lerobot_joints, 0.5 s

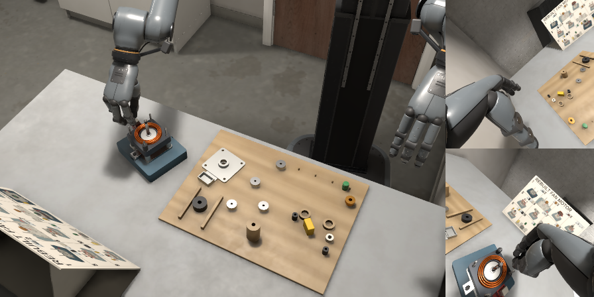R joints -30 70 9 107 59 -38 18, 443 -554 156, 2 2 -100, 99 -13 2, 4, tips 16 35 123, 24 55 125, 6 55 124, -14 43 56. L joints 23 8 -24 123 10 -103 17, 522 61 316, 0 0 -100, -93 36 0, 96, tips 17 13 122, 29 -106 123, 6 -107 125, -18 -107 121. Torso joints 776. Base. Camera 1204 -129 1038, -62 -16 -77, -22 98 -3
{"right_j1.pos": -30.4, "right_j2.pos": 69.8, "right_j3.pos": 9.1, "right_j4.pos": 106.5, "right_j5.pos": 58.5, "right_j6.pos": -37.9, "right_j7.pos": 17.6, "right_grip.pos": 4, "right_thumb_x.pos": 16.0, "right_thumb_y.pos": 34.6, "right_thumb_z.pos": 123.2, "right_index_x.pos": 24.2, "right_index_y.pos": 54.9, "right_index_z.pos": 125.2, "right_middle_x.pos": 5.6, "right_middle_y.pos": 54.5, "right_middle_z.pos": 124.3, "right_ring_x.pos": -13.6, "right_ring_y.pos": 42.8, "right_ring_z.pos": 56.2, "left_j1.pos": 23.5, "left_j2.pos": 7.5, "left_j3.pos": -24.4, "left_j4.pos": 123.3, "left_j5.pos": 10.2, "left_j6.pos": -103.0, "left_j7.pos": 17.2, "left_grip.pos": 100, "left_thumb_x.pos": 16.9, "left_thumb_y.pos": 12.6, "left_thumb_z.pos": 122.0, "left_index_x.pos": 29.1, "left_index_y.pos": -106.0, "left_index_z.pos": 123.5, "left_middle_x.pos": 5.6, "left_middle_y.pos": -106.9, "left_middle_z.pos": 124.6, "left_ring_x.pos": -18.0, "left_ring_y.pos": -107.0, "left_ring_z.pos": 121.0, "t1.pos": 775.6, "forward.pos": 0.0, "left.pos": 0.0, "turn_left.pos": 0.0}

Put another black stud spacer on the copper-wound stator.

{"right_j1.pos": -29.9, "right_j2.pos": 69.5, "right_j3.pos": 7.7, "right_j4.pos": 102.6, "right_j5.pos": 61.3, "right_j6.pos": -35.4, "right_j7.pos": 13.2, "right_grip.pos": 0, "right_thumb_x.pos": 18.9, "right_thumb_y.pos": 46.4, "right_thumb_z.pos": 119.5, "right_index_x.pos": 23.2, "right_index_y.pos": 46.7, "right_index_z.pos": 122.4, "right_middle_x.pos": 5.6, "right_middle_y.pos": 51.3, "right_middle_z.pos": 122.3, "right_ring_x.pos": -13.3, "right_ring_y.pos": 42.0, "right_ring_z.pos": 56.7, "left_j1.pos": 23.5, "left_j2.pos": 7.6, "left_j3.pos": -24.4, "left_j4.pos": 123.3, "left_j5.pos": 10.1, "left_j6.pos": -103.1, "left_j7.pos": 17.3, "left_grip.pos": 100, "left_thumb_x.pos": 16.8, "left_thumb_y.pos": 12.6, "left_thumb_z.pos": 122.0, "left_index_x.pos": 29.1, "left_index_y.pos": -106.0, "left_index_z.pos": 123.5, "left_middle_x.pos": 5.6, "left_middle_y.pos": -106.9, "left_middle_z.pos": 124.6, "left_ring_x.pos": -18.0, "left_ring_y.pos": -107.0, "left_ring_z.pos": 121.0, "t1.pos": 775.6, "forward.pos": -0.1, "left.pos": 0.0, "turn_left.pos": 0.0}
